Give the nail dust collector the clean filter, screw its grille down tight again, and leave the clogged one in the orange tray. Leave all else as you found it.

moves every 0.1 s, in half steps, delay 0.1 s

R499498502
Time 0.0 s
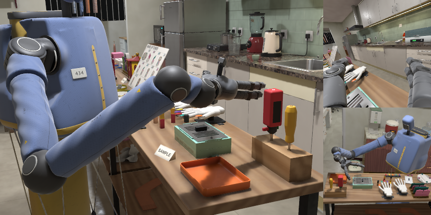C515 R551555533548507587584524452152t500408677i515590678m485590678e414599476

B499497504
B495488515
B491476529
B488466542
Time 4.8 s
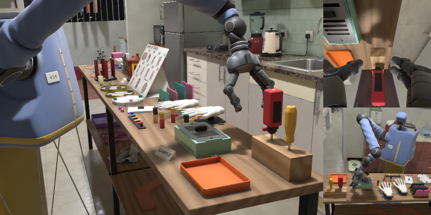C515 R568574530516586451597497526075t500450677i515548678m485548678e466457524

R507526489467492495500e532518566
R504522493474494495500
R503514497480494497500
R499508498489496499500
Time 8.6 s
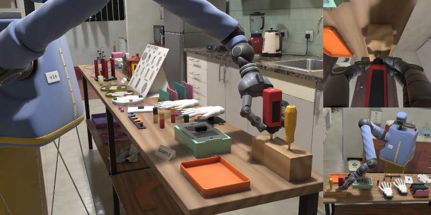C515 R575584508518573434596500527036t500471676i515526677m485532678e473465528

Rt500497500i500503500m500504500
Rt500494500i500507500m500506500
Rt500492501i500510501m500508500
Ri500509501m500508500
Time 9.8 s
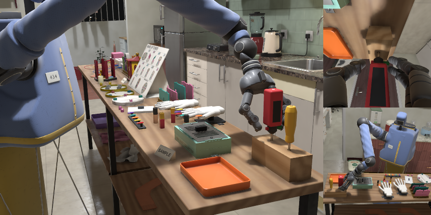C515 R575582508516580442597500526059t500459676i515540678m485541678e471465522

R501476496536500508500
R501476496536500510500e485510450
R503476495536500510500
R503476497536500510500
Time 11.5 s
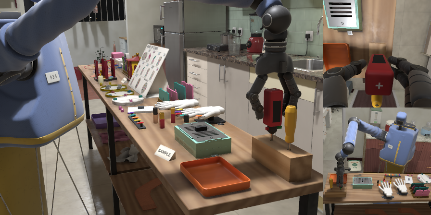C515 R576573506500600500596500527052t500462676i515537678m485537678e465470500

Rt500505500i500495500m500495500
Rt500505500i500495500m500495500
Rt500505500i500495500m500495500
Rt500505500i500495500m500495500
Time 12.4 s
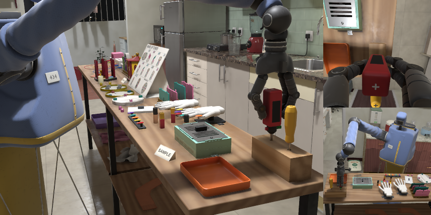C515 R576573507500600500596500527037t500469677i515529678m485529678e465470500

hold
Ri500476492m500477492
hold
hold
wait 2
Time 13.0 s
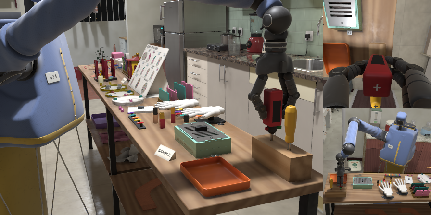C515 R576573507500600500596500527035t500471676i515529678m485529678e465470500

R497494505
R496492507
hold
hold
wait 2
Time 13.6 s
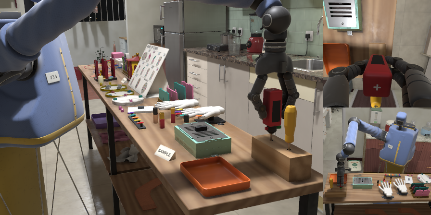C515 R576573507500600500596500527035t500471676i515529678m485529678e465470500

R497476503
R497458503
R497440503e502480529
R499428502e502476535
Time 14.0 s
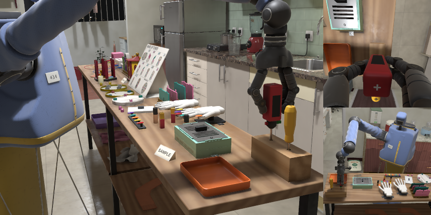C515 R576568507500600500596500527035t500471676i515529678m485529678e464468501

R499422502e504476541
R495426506e503480539
R482436510e494478521
R465448517e479474498
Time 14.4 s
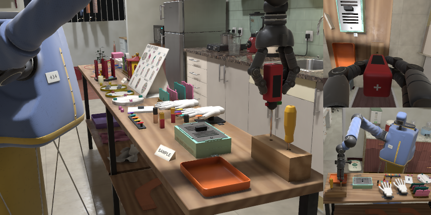C515 R576553507500600500596500527035t500471676i515529678m485529678e462461507

R437468527e459470466
R417486535e444472444
R406494541502500501500e441478434
R406496543e444484437
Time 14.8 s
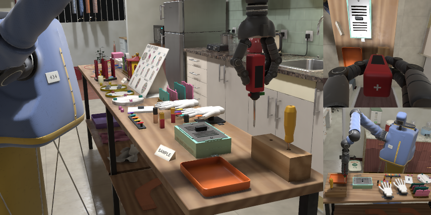C515 R562548513500600500596500527035t500471676i515529678m485529678e452453499

R408500542e447486447
R411504543e445474464
R418514539e454480470
R430520531e467496468
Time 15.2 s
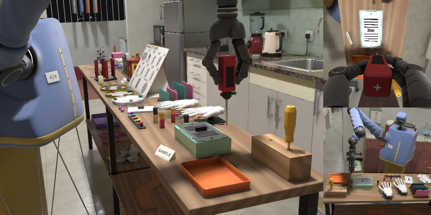C515 R541550523500600500596499527035t500471676i515529678m485529678e436446486

R450524521e483510470
R469520515e492512479
R484508511
hold
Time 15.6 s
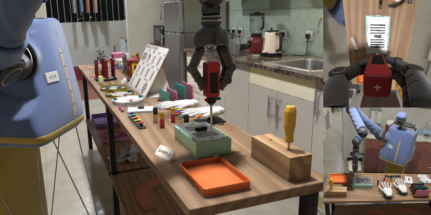C515 R533555526500600501596500527035t500471676i515529678m485529678e433447482

R497494505
hold
hold
hold
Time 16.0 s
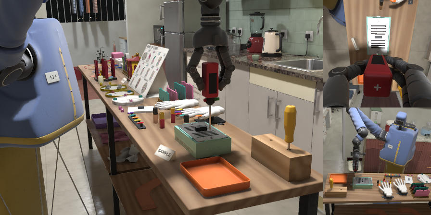C515 R533555526500600501596500527035t500471676i515529678m485529678e433447481

R499496502
R499496502
hold
R499496502
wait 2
R499498502
R501502504
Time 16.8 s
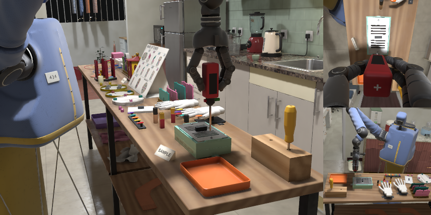C515 R533555526500600501596500527035t500471676i515529678m485529678e433448481

R501504504
R501506504
R501506504
R502506506
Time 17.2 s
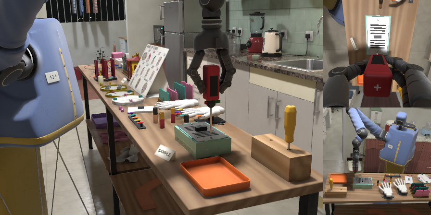C515 R534557526499600501596500527035t500471676i515529678m485529678e434449481

R502504506
R501506504
R501506504
R499506502
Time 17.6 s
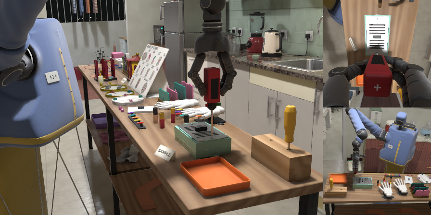C515 R535560527499600501596500527035t500471676i515529678m485529678e435450481

R499506502
R499508502
R499504502
R499496502
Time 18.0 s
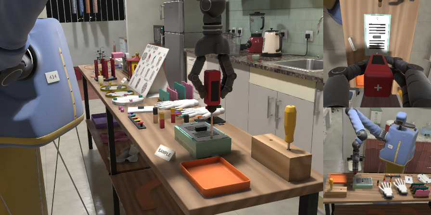C515 R534561527500600501596500527035t500471676i515529678m485529678e436451480

hold
R499496502
hold
hold
hold
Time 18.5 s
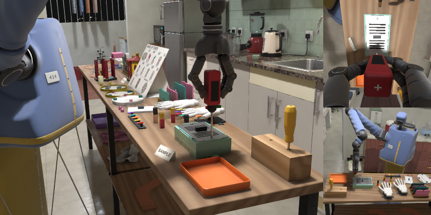C515 R534561527499600501596500527035t500471676i515529678m485529678e436451480

R499498502
R499508502
R499516502
R499520502
R499518502
R498516501
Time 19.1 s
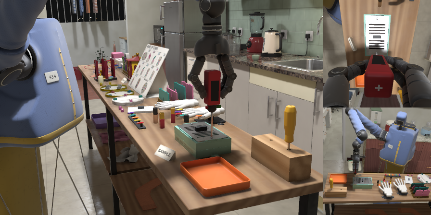C515 R535561527500600501596500527035t500471675i515529678m485529677e436452480

R498514501
hold
hold
R496512501
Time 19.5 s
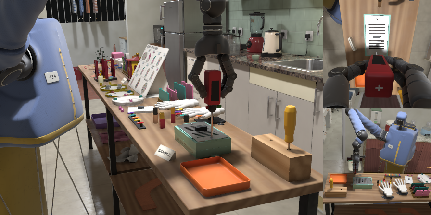C515 R535561527500600501596500527035t500471675i515529678m485529677e436452480

hold
hold
hold
hold
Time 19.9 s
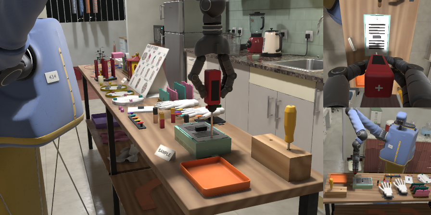C515 R535561527500600501596500527035t500471675i515529678m485529677e436452480

hold
R498512501
hold
hold
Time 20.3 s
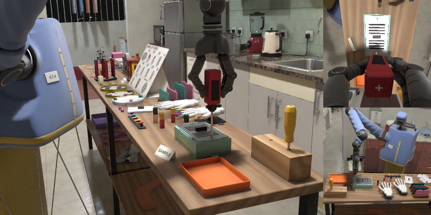C515 R535561527500600501596500527035t500471675i515529678m485529677e436451480

R496514501
hold
R496514501
hold
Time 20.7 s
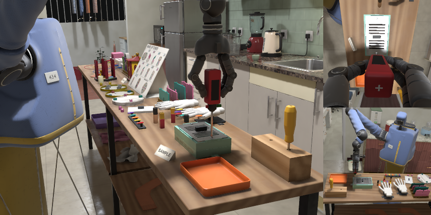C515 R535560527500600501596500527035t500471675i515529678m485529677e436451480

R496514501
R496512501
hold
hold
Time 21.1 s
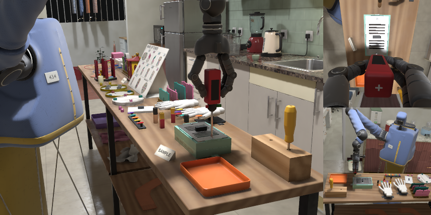C515 R535560527500600501596500527035t500471675i515529678m485529677e436451480

hold
R498514501
hold
hold
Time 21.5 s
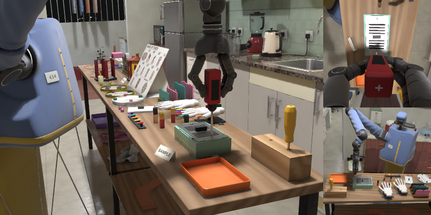C515 R535560527500600501596500527035t500471675i515529678m485529677e436451480

R496512501
hold
hold
hold
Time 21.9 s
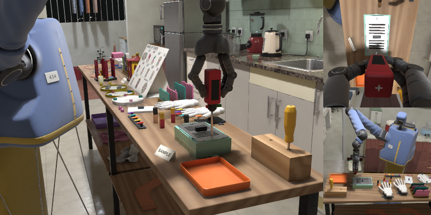C515 R535560527500600501596500527035t500471675i515529678m485529677e436451480

hold
hold
R496504501
R497494503
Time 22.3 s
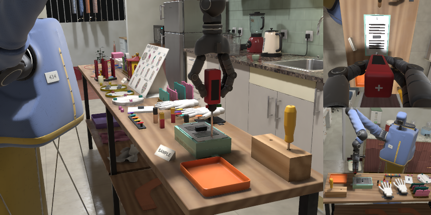C515 R535560527500600501596500527035t500471675i515529678m485529677e436451480

R494482508
R491466519
R483456542
R476460566e499482519
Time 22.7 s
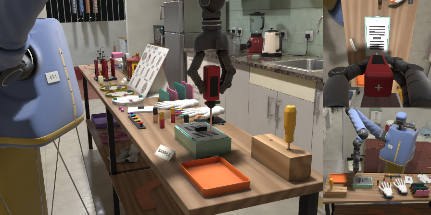C515 R533555531500600501596500527035t500471675i515529678m485529678e435449482

R472474581502500499500e504486520
R471488590e510492520
R469498591e516498520
R469502591e521502521
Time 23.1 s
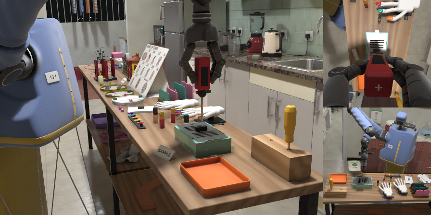C515 R528552546500600502596499527035t500471675i515529678m485529678e435446485

R470510582e522506517
R474516568e523510514
R481518549e519512509
R487516535
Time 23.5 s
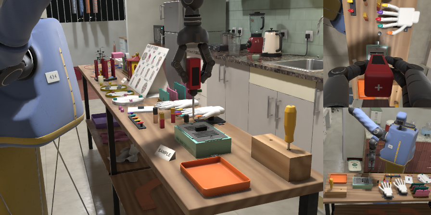C515 R522556563500600502596500527035t500471675i515529678m485529678e440446490

R493508519
hold
hold
R499496502
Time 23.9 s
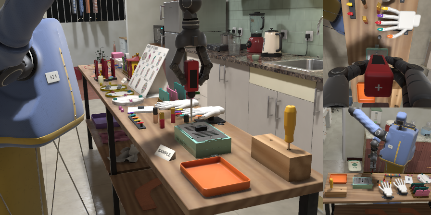C515 R521557565500600502596500527035t500471675i515529678m485529678e441447491

R498498507
R498502509
R499504511
R498504509
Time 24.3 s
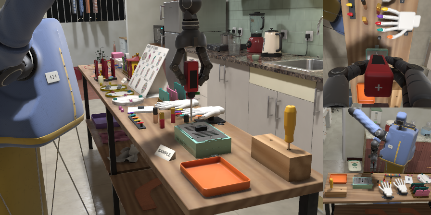C515 R521559566500600502596500527035t500471675i515529678m485529678e442448491

R498502507
R497504505
R497506505
R499506502
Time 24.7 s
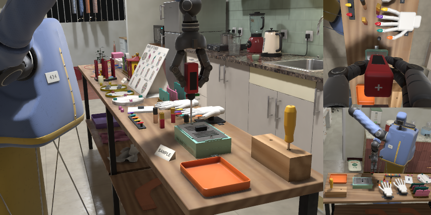C515 R521560567500600502596500527035t500471675i515529678m485529678e443449491

R499506502
R499506502
R499496502
hold
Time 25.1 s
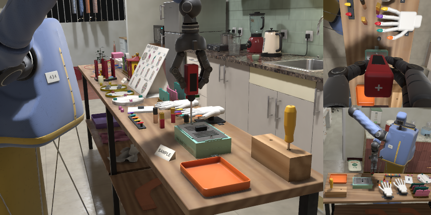C515 R521561567500600502596499527035t500471675i515529678m485529678e443449491

hold
hold
hold
hold
R497498503
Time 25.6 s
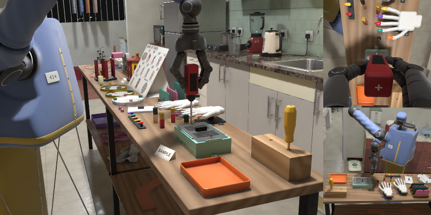C515 R521561567500600502596500527035t500471675i515529678m485529678e443449491

R497506503
R499514502
R499520502
R499518502
R500514500
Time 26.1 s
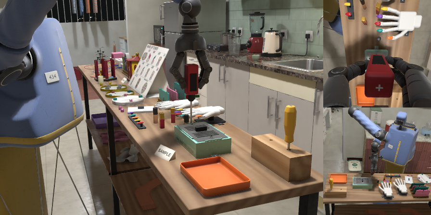C515 R521561567500600502596499527035t500471675i515529678m485529677e444450491

R500514500
hold
hold
R496512501
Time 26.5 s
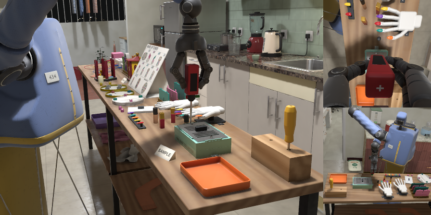C515 R521561567500600502596500527035t500472675i515529678m485529678e444450491

hold
hold
hold
hold
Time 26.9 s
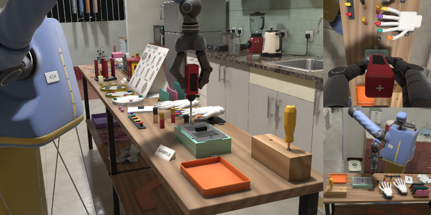C515 R521561567500600502596499527035t500472675i515529678m485529678e444450491

hold
hold
hold
hold
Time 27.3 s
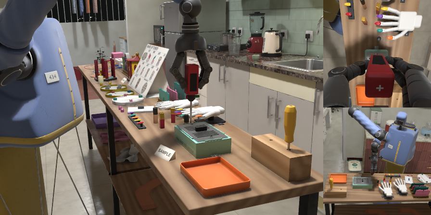C515 R521561567500600502596499527035t500472675i515529678m485529678e444450491

hold
hold
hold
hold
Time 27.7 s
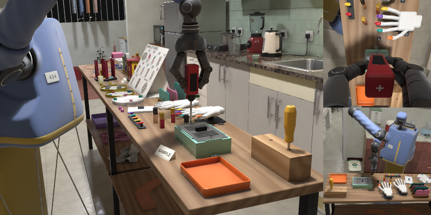C515 R521561567500600502596499527035t500472675i515529678m485529678e444450491

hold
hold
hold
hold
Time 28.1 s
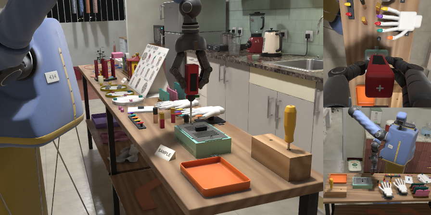C515 R521561567500600502596499527035t500472675i515529678m485529678e444450491

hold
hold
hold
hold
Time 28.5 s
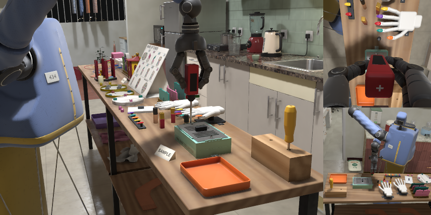C515 R521561567500600502596499527035t500472675i515529678m485529678e444450491

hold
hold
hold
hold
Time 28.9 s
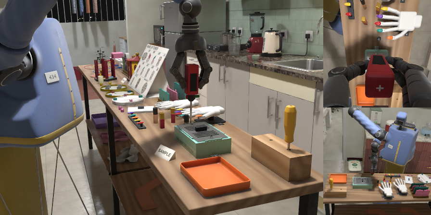C515 R521561567500600502596499527035t500472675i515529678m485529678e444450491

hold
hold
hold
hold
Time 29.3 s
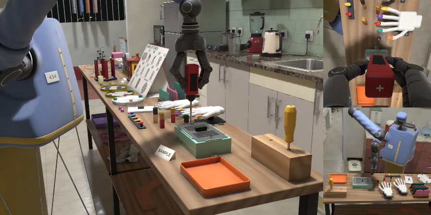C515 R521561567500600502596499527035t500472675i515529678m485529678e444450491

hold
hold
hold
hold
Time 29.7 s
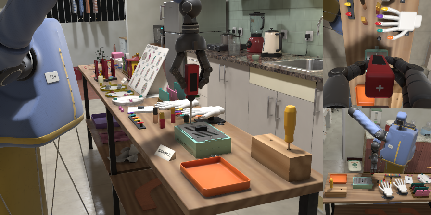C515 R521561567500600502596499527035t500472675i515529678m485529678e444450491

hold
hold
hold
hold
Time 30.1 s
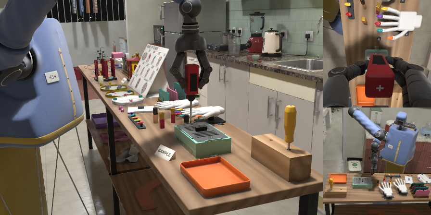C515 R521561567500600502596499527035t500472675i515529678m485529678e444450491

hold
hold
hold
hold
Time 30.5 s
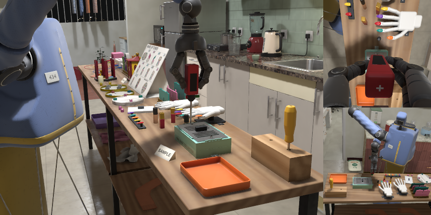C515 R521561567500600502596499527035t500472675i515529678m485529678e444450491

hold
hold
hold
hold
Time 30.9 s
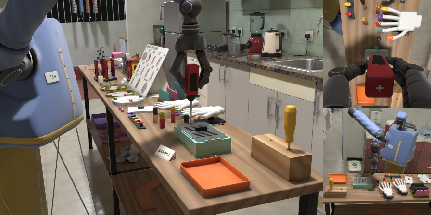C515 R521561567500600502596499527035t500472675i515529678m485529678e444450491

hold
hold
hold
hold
